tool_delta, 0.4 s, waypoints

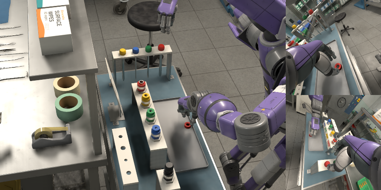R 112 994 1493, -1 100 1, -39 0 -92, 40, tips 15 19 124, 24 74 125, 6 74 126, -9 41 66. L 190 1218 1192, 1 100 0, 37 0 -93, 35, tips 15 -22 124, 24 -72 125, 6 -72 126, -10 -40 66. Base. Camera 1268, 0 68 74, 100 -1 0

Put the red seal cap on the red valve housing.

R500500501500500500499t500500500r500500500 L498499529500500500501t500500500i500500500m500500500r500500499
